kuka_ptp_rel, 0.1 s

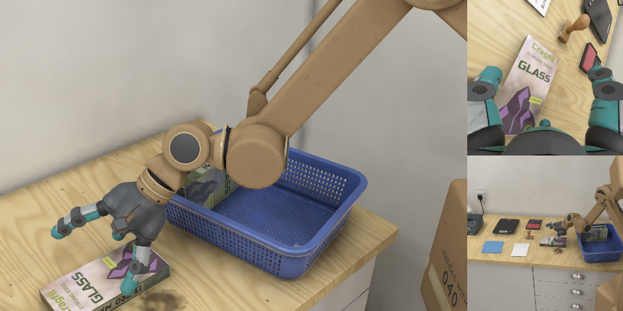R joints 6 54 145 23 54 27, 746 -4 80, 62 25 -74, 65 -70 31, 132, tips 0 -76 120, 66 38 120, -66 38 120. Torso joints 208. Camera 518 582 625, 4 -85 -53, -100 -5 1

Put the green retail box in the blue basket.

PTP_REL {A1 0.43, A2 0.73, A3 -1.16, A4 2.43, A5 2.08, A6 -5.00}
GRIP(131.9)
